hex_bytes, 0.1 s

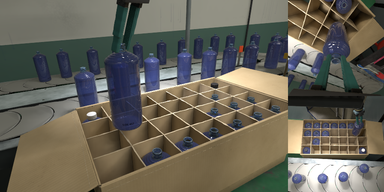R -56 55 441, -31 93 22, -56 0 -83, 25. Camera 390, -2 39 92, 100 5 0

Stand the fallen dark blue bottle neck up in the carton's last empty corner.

87D9157D37DE7FD7A7C10
